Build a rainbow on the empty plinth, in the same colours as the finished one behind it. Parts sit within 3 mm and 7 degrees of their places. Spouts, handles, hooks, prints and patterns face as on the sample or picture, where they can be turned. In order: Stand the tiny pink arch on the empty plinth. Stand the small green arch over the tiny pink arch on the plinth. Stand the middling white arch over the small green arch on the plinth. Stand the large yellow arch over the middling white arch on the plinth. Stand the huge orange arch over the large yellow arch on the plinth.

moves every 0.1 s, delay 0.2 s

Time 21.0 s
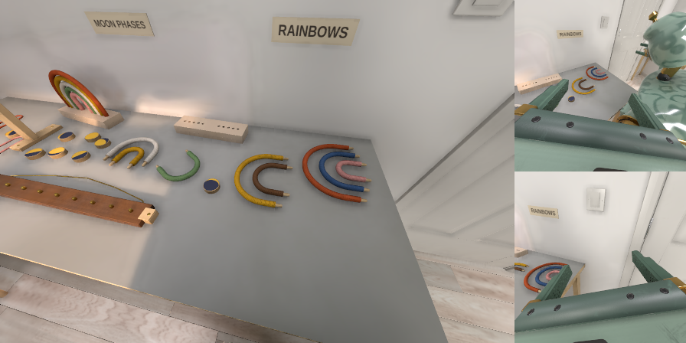C548 R630531280495507600595469507110e619594203 L447506255580528553553508416110e372547258

hold
R500497499 L500498499
R500493498e501491490 L500493498e500495497
R499486498501500500500e501483484 L500487497501500500500e500490496
R499480497e501477483 L499481496e500485495
R500476498e503473485 L499477498e499481492
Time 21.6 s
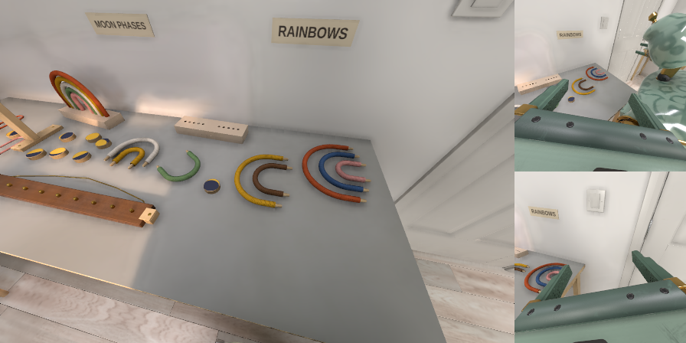C548 R630530281495507600595468507110e620595203 L447506255580528553553508416110e372548258

R500472499e506468486 L500473499e498477489
R500473498e505470488 L500474499e498478490
R500477499e502474490 L500476499e500481492
R500479500e500476491 L500478500e501482494
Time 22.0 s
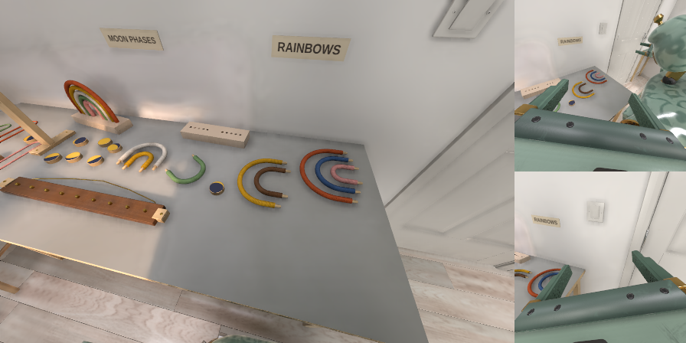C548 R631529286495506600595468507110e622592202 L448505260580528553553509416110e372549260

R500477500e501474491 L500477499e500481494
R500477499e502473491 L500477499e500481494
R500477499e502474491 L500478500e500481494
R500479500e501475492 L500479500e500482494
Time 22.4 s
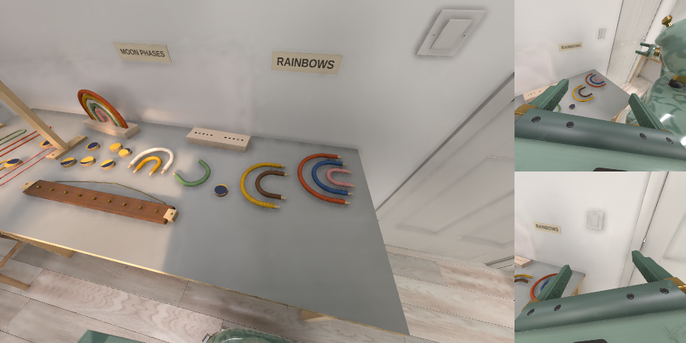C548 R631529291495506600595468507110e624591203 L448505265580528553553509415110e373551262

R500479500e501475493 L500478500e500482494
R500478500e502474493 L500478500e500481493
R500479500e501475493 L500479500e500483493
R500478500e502474493 L500478501e500481492
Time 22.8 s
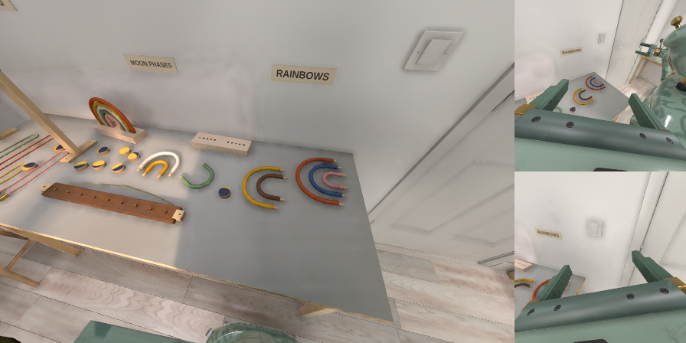C548 R632530296495506600595468507110e625590205 L449506270580528553553509416110e373552264

R500479500e502474493 L500478501e499481493
R500481500e502475493 L500480501e500482493
R500483501e501477493 L500483501e500485494
R500487501e499480492 L500487501e502489496
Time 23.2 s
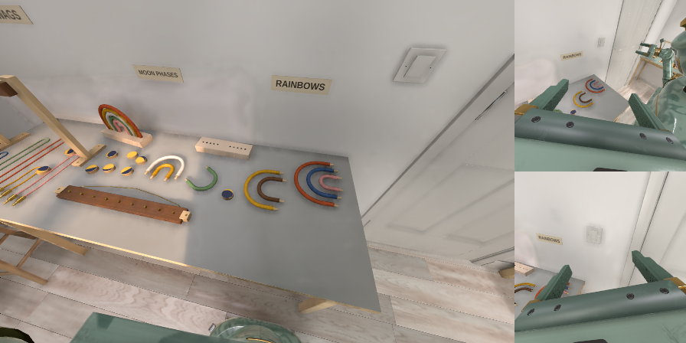C548 R633530300495506600595468507110e627588206 L450506275580528553553509416110e374553266

R500494501499500500500e499487493 L500493501499500500500e502495497
Re500493496
hold
hold
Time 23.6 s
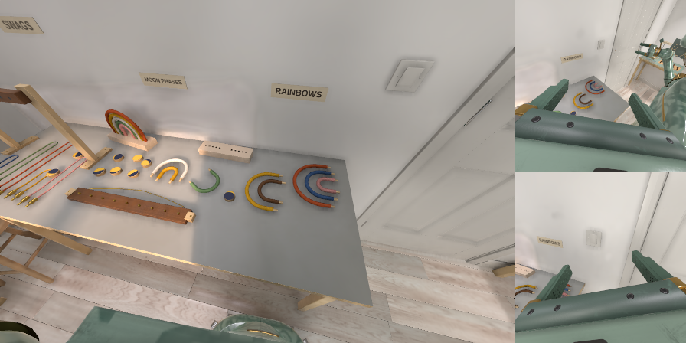C548 R634533304495507600595468507110e627587206 L451509278580529553553508415110e375556267

hold
hold
R494502500499498500460 L501502505500500500460
R486507501497496500460 L503506513499500501460
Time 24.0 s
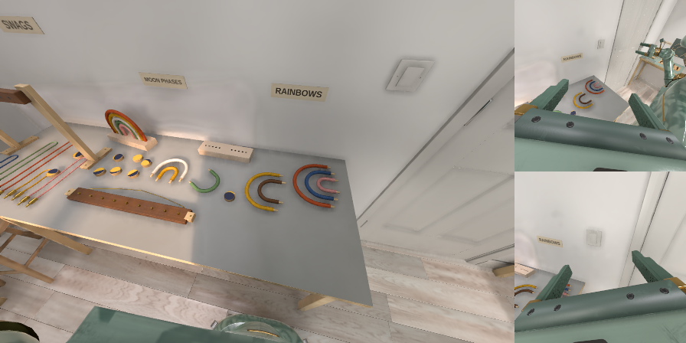C548 R633533304495507600595468507110e627586205 L451508278580529553553508415110e375556267

R474514503495493499460 L506512524498500503460
R465519504493490498460 L508516532497500503460
R460521504492489498465 L510518537497500504465
R461520503493489499500 L510519539497500504500
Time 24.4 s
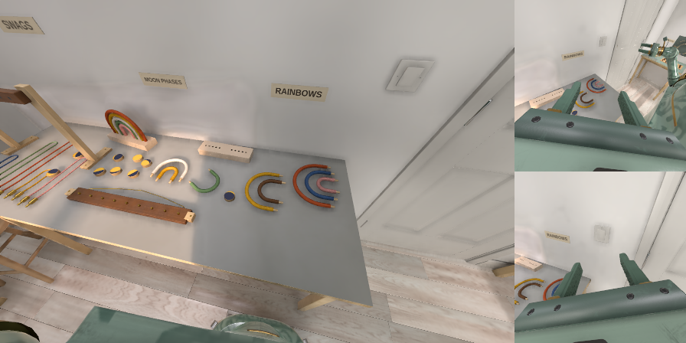C548 R626537305487512598593468516055e627586205 L452512286579532552552508415055e375558267

R470515502494491500500 L510520539497500504500
R481510501496494499500 L509518536497500504500
R491505500498497499500 L507513528498499503500
R497501500 L504508518499499502500
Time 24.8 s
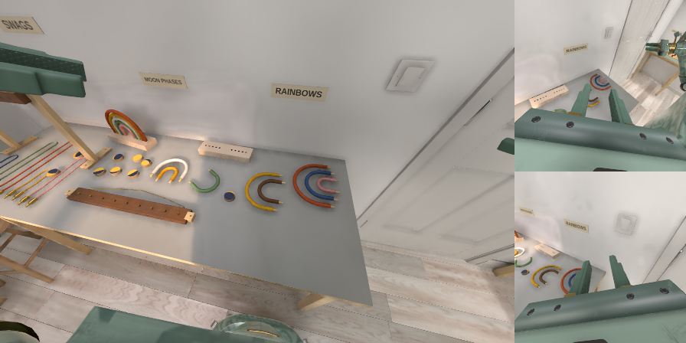C548 R612545306475522594590469532034e628585204 L457520302578539549551507414034e376560266

L501504508
hold
hold
R500499499
